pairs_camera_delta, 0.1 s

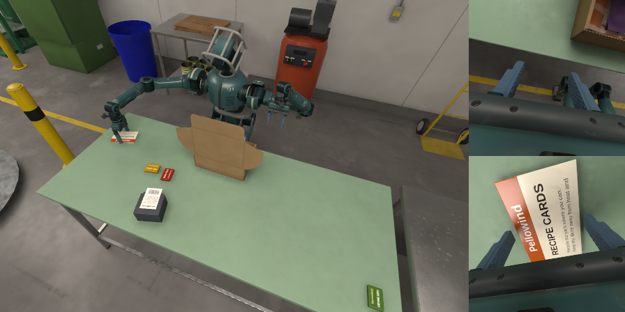R -702 -132 1472, -2 69 72, 1 -72 69, 110. L 231 -180 1318, -15 88 44, -93 -27 23, 70. Base. Camera 1857, 2 -68 -74

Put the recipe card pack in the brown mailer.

R: position x=+0 y=+3 z=+4 | L: position x=+0 y=+0 z=+0 | base forward=+0 left=+0 turn_left=+0.0
